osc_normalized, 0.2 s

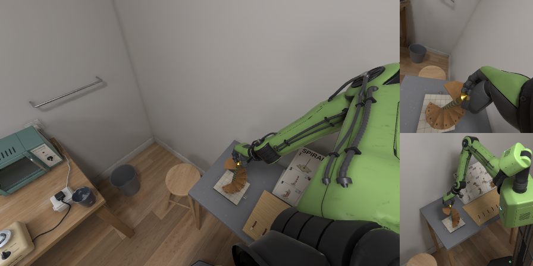R 396 -394 242, -4 -2 -100, 99 -13 -4, 16, tips 12 32 124, 25 62 125, 8 63 125, -11 43 56. Base. Head -29 46. Camera 121 -40 860, 61 -33 -72, -48 -88 0

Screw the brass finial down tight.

[0.000, 0.000, 0.000, 0.000, 0.000, 0.000, 0.99, -0.063, -0.167, 0.094, 0.017, 0.070, 0.032, 0.013, 0.085, 0.048, 0.000, 0.000, 0.000, 0.000, 0.000, 0.000, 0.000, 0.000]
